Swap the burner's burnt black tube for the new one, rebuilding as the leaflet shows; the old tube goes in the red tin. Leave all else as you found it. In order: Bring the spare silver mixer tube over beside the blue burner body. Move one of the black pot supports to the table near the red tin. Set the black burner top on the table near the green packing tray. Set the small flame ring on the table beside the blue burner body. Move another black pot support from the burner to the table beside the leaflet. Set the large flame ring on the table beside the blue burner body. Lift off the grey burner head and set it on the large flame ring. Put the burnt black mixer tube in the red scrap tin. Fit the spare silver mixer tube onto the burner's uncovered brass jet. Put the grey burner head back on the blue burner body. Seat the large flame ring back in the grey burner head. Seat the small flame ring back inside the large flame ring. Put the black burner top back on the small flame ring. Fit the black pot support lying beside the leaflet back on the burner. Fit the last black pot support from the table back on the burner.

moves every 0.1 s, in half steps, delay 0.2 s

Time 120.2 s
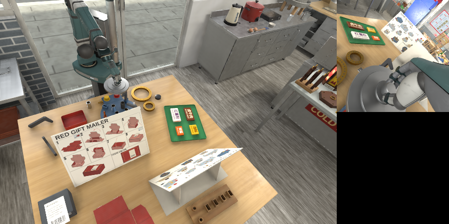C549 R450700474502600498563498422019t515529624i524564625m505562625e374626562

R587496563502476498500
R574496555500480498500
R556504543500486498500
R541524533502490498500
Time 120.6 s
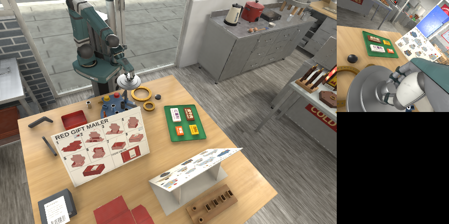C549 R468700487501600498576498435019t515529624i524564625m505562625e377626559

R534548528502492500500
R534568526500492500500
R534584526500490500500
R532588526500492500500t501528489i497484494
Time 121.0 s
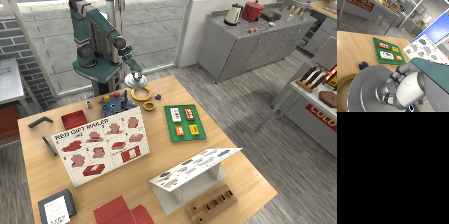C549 R477707494502600499582498442019t515529624i524564625m505562625e382627556

R527584523500494498500
R518572516500496498500
R507560509
R501542504
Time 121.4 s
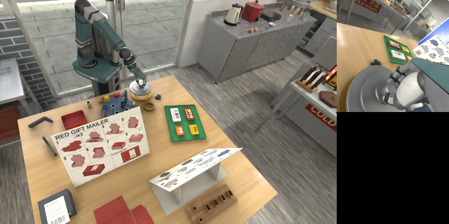C549 R484726498502600499585498447019t515529624i523564625m505562625e392629550

R498524502
R498506502
hold
hold
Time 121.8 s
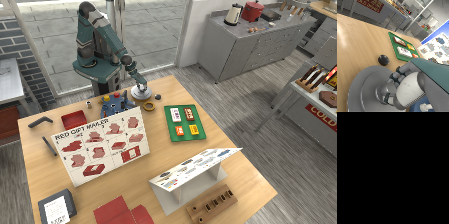C549 R485737499502600499585498448019t515529624i523564625m505562625e398631547

R500502500t501521493i499488496m500489495
Rt500507498i500496499m500496498
Rt500499500i500501500m500501500
Rt500497500i499504500m500503500
Rt500496500i499505500m500505500
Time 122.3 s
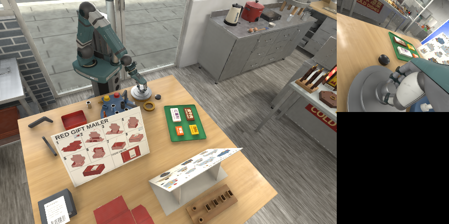C549 R485737499503600499585497448020t515528624i524564625m505562625e398631547

Rt500491500i500511500m500513500
Ri500508500m501511500
Rt500496500i501505500m501507500
Rm501501500
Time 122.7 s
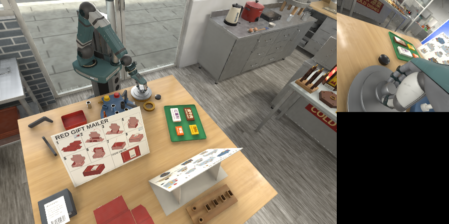C549 R485737499502600499585498448031t515523624i523570625m505568625e398631547

hold
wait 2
R498472498
R495442493500502500500
R485426480502510498500
